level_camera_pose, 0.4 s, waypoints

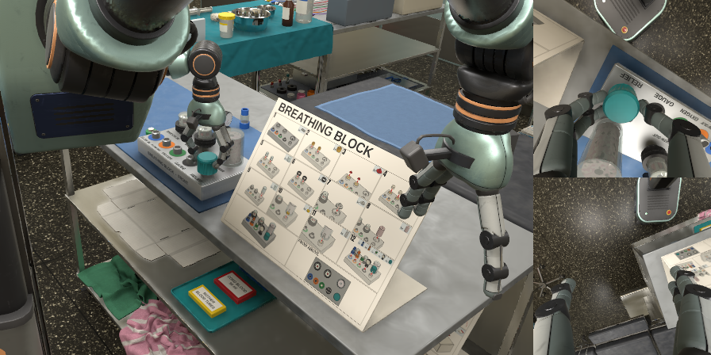R 227 373 511, 0 100 0, -35 0 94, 126, tips 0 -75 146, 12 74 147, -12 74 147. L -102 640 1159, 2 100 -3, -93 3 38, 39, tips 0 29 145, 12 -28 146, -12 -27 146. Base. Camera 736, 3 51 86, 100 -6 0
R557593378500600500465500594126t500500500i500500500m500500500 L474660540502600497407503538039t500500500i500500500m500500500 B500500500

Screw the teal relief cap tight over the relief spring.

L475660540499600497467503595025t500483495i500513497m500513496 B499500500
